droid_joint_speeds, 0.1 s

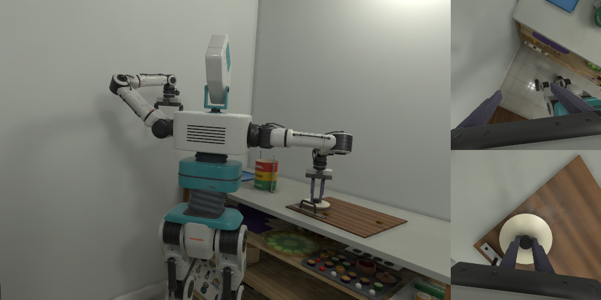R joints 87 92 -102 107 -94 75 13, 343 -492 45, 0 0 -100, 4 -100 0, 31. L joints -1 127 26 110 133 -96 32, 331 341 363, 0 0 -100, 0 -100 0, 128. Torso joints 400. Base. Camera -1365 -388 527, 96 22 -15, 23 -97 6

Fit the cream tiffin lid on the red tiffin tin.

[0.18, 0.08, 0.32, 0.12, 0.13, 0.49, 0.01, 0.84, 0.01, -0.01, 0.00, 0.00, 0.00, 0.00, 0.00, 0.00, 0.000, 0.000, 0.000, 0.00]
